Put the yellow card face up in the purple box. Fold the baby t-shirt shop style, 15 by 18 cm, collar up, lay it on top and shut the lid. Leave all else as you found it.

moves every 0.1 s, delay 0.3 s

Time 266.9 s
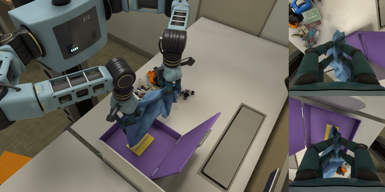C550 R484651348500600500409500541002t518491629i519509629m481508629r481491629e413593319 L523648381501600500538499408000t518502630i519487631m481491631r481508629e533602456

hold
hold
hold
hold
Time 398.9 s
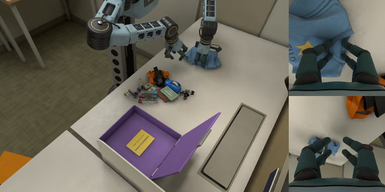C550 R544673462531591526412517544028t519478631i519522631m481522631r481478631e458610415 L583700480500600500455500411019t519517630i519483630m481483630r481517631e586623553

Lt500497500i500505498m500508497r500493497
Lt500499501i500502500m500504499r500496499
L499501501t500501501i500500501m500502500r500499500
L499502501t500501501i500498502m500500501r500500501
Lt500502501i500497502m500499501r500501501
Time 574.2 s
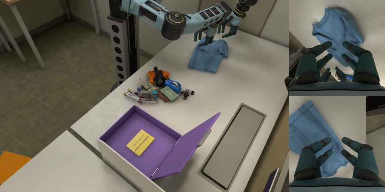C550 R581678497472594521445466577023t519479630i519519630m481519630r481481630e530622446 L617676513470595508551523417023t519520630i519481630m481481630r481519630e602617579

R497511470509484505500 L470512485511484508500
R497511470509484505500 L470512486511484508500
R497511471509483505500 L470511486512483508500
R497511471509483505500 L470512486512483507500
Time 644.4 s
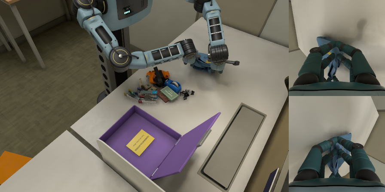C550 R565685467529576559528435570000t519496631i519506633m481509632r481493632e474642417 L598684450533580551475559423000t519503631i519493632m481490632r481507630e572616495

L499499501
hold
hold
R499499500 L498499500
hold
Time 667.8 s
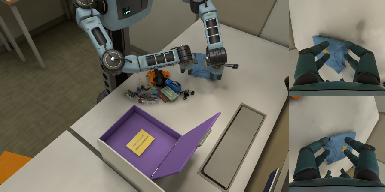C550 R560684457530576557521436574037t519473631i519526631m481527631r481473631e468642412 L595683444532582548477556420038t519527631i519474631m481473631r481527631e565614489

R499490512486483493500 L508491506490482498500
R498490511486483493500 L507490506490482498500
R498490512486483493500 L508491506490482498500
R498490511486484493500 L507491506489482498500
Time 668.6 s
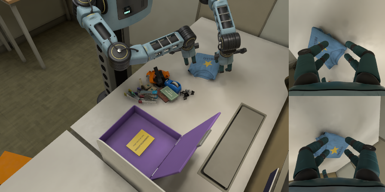C550 R560677463525588541482463591039t519472631i519528631m481528631r481472631e475634411 L600677447519591536514534407040t519528631i519472631m481472631r481528631e576607499

R500492511487483496500 L506493507491481499500
R502495511487483498500 L505496509493481500500
R503498511488482500500i500502500 L504498511494481501500
R504499511488482501500 L504499512494481502500
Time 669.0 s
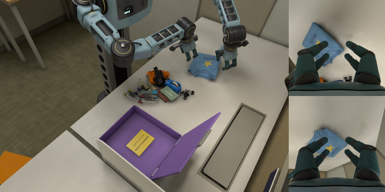C550 R559674467525592531462480590044t519470631i519530631m481530631r481470631e478629412 L603674448515595529535522409044t519530631i519470631m481470631r481530631e580605505

R504499511488482501500 L504500512494481502500
R504499511488483501500 L504500512494481502500
R504499510488483501500 L504499512494481502500
R504499510488483501500 L504499512494480502500e507499517
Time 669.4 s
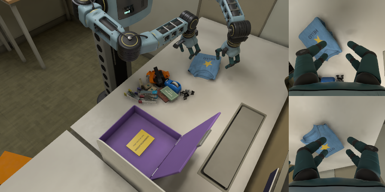C550 R561674470520596522443493582049t519467631i519533631m481533631r481468631e485625416 L604674452507597524555516418049t519533631i519468631m481468631r481533631e584604511

R504499510488482500500e515491519 L503499512494480502500e506497518
R503499510488482500500 L503499512494481502500
R503499511489482500500 L503499512494481502500
R503499511488483501500 L503498512494481502500
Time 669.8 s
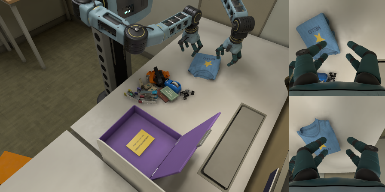C550 R563674474515598511428503569049t519467631i519533631m481533631r481467631e491621422 L606674455500598517572512432049t519533631i519468631m481468631r481533631e587604518

R504499511488483501500 L504498512494481502500
R503499510489483501500 L503499511494482502500
R502499506492488500500 L502499507496487501500
R500499503 L500499504
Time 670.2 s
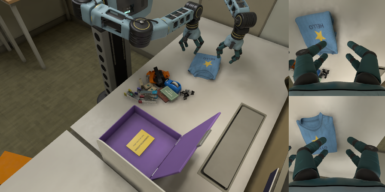C550 R564674477513599501415511551049t519467631i519533631m481533631r481467631e496618429 L607674459495599510586510449049t519533631i519468631m481468631r481533631e589603525

hold
hold
hold
hold
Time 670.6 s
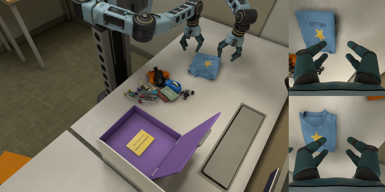C550 R565674479512599494409514538049t519467631i519533631m481533631r481467631e499616434 L609674462492600504592509461049t519533631i519468631m481468631r481533631e590604531

hold
hold
L498500498
hold
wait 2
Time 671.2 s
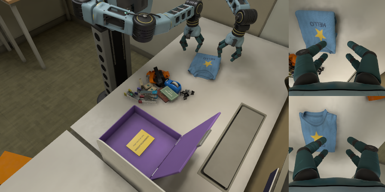C550 R565674479513599493409514538049t519467631i519533631m481533631r481467631e499616434 L609674462492600504592509461049t519533631i519468631m481468631r481533631e590604531

hold
R499500500t500502500i500496500m500496500r500504500 L498500500t500497500i500504500m500504500r500496500
R500503499t500509499i500487498m500487498r500513498 L498502500t500491499i500513498m500513498r500487498
R501505499t500504500i500494500m500494500r500506500 L497504500500500501500t500496499i500506499m500506499r500494499
R501506499t500500501i500501500m500501500r500499500 L497506500t500502500i500497500m500498500r500502500
R501506499500501499500t500497501i500505501m500505501r500495501 L497506500m500494501r500506501
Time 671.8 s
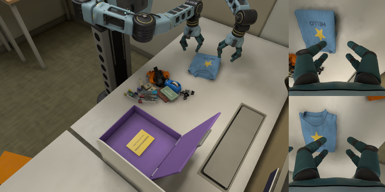C550 R565674479513599494409514539048t519468631i519532631m481532631r481468631e499616434 L608674461492600504592509461048t519532631i519468631m481468631r481532631e590604531

R501506499 L497506501500501501500i500495501
R501506499 L496505501
R501506498 L496505500501501501500
R501506498500500499500 L497506500501500501500
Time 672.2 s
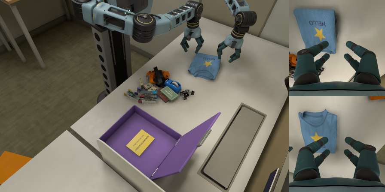C550 R566676478513599493409514539041t519471631i519528631m481528631r481472631e499616435 L608676461491600504592510461043t519530631i519471631m481472630r481529630e590605530

R501506498 L497506500
R501506498 L497506500500500501500
R501506499 L496506500
R501505499499501499500 L496506500500501501500
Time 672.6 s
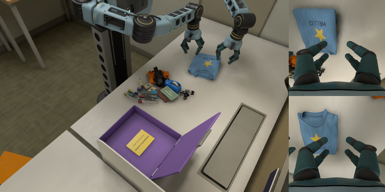C550 R567678478513599493409515539043t519470631i519530631m481530631r481471631e499617435 L607678461490599505591511460046t519531631i519469631m481470631r481531631e590606529

R501505499 L497506500
R501506499 L497505500501500501500
R501506499500500499500 L497505500501500501500
R501506498 L496506500
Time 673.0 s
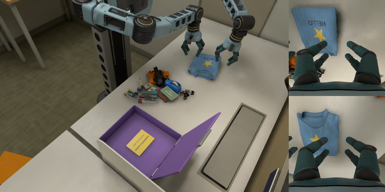C550 R568680477514599493409515540043t519470631i519530631m481530631r481471631e499618436 L606681461489599505591512460046t519531631i519469631m481470631r481531631e590607529

R501506498500500499500 L496506500500500501500
R501506498 L497506500500501501500
R501506499 L497506500
R501506499500501499500 L497506500500501501500
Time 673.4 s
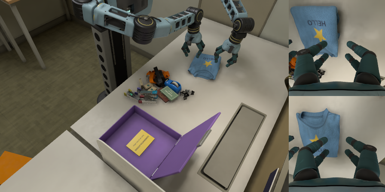C550 R569683477515599493410516540043t519470631i519530631m481530631r481471631e499619436 L606683461488599506591514460046t519531631i519469631m481470631r481531631e590608528

R501506499 L496506500
R501506498 L497505500501500501500
R500506498500500499500 L497505500501500501500
R500506499 L497506500
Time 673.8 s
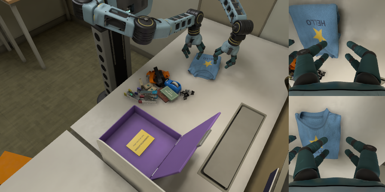C550 R569685476515599492410517540043t519470631i519530631m481530631r481471631e499620437 L605685461486599506590515459046t519531631i519469631m481470631r481531631e589609527

R501506499 L496506500500500501500
R501505499 L496506500
R501505499500501499500 L497505500500500501500
R501506499 L497506500
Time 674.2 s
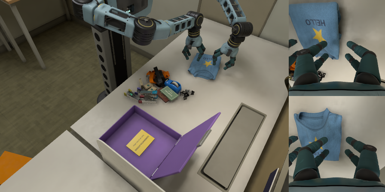C550 R570687476516598492410518541043t519470631i519530631m481530631r481471631e499621437 L604687461485599507590517459046t519531631i519469631m481470631r481531631e589610526

R501506498 L497506500501501501500
R501506498500500499500 L497506501
R501506499 L497506501
R500506500 L497506500
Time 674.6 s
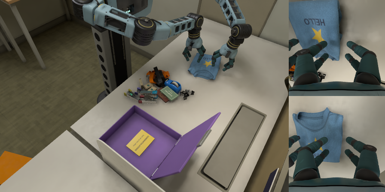C550 R571689476517598492411518541043t519470631i519530631m481530631r481471631e499622438 L604690461484598507590518459046t519531631i519469631m481470631r481531631e589612526

R499506500 L498506500
R498506500 L499506500
R498507500 L499506500
R498507500 L499506500
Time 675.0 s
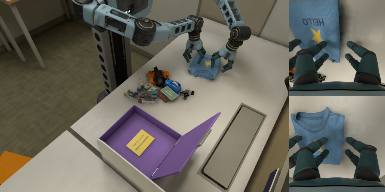C550 R572692475517598492411519541043t519470631i519530631m481530631r481471631e499623439 L603692461483598508589519459046t519531631i519469631m481470631r481531631e589613525

R499507500 L499506500
R499506500 L499506501
R499506500 L498506501
R499506500 L498506500
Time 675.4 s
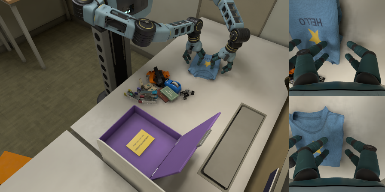C550 R572694475517598492411519541043t519470631i519530631m481530631r481471631e499625439 L603694461483598508589519459046t519531631i519469631m481470631r481531631e588614524

R498506500 L498506500
R498505500 L499505500
hold
hold
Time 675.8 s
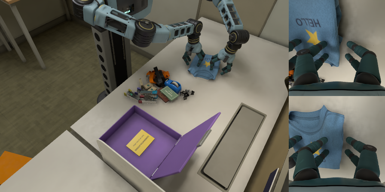C550 R572697475517598492411519541043t519470631i519530631m481530631r481471631e499626440 L603697461483598508589519459046t519531631i519469631m481470631r481531631e588615524

R499499500
hold
hold
hold
hold
